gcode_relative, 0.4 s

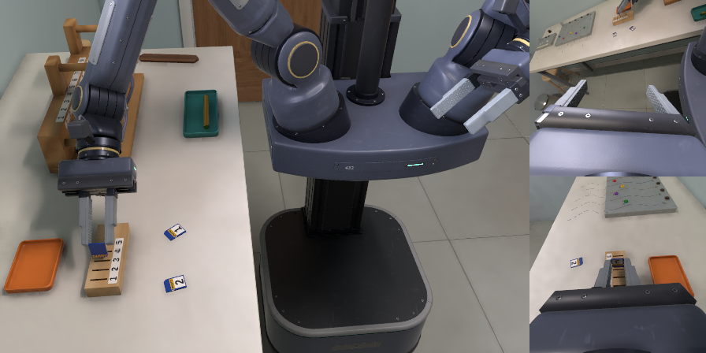R 405 -532 861, 85 1 -53, 1 -100 1, 23. L 340 20 1008, 26 -76 -59, -91 1 -41, 110. Camera 938 -331 1437, -75 8 -66, 9 100 1

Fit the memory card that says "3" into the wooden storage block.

T1 G91 G1 X-1.3 Y-0.3 Z-1.9 A0.1 B0.1 C-0.6 S13.0
